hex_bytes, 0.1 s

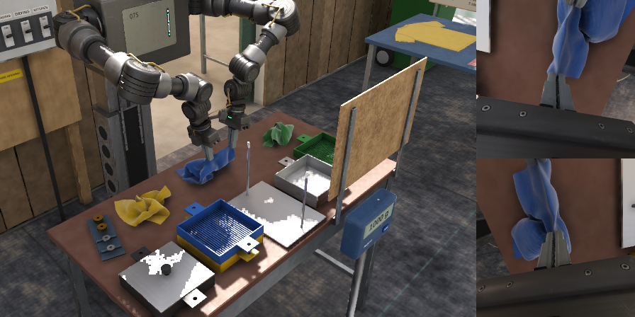R -94 954 1457, 17 98 10, 72 -5 -70, 2. L -15 954 1538, -9 98 -18, -72 6 70, 2. Base. Camera 1049, 0 55 83, 100 -1 0

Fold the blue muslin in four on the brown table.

7F084C84B83580080AFFF7EB7B18497E08017FBFFF800800800
